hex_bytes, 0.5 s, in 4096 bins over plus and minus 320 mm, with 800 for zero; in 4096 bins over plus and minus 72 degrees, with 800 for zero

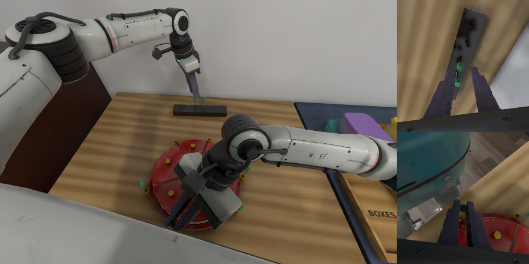R -56 396 47, -49 80 -36, -60 0 80, 11. L -16 393 527, 19 98 8, -40 0 92, 30. Base. Head 14 52. Camera 1273, 0 78 62, 100 0 0

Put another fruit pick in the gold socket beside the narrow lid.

7938008707FF8137FFFF38227FE8A6800800800C2F800800800800800
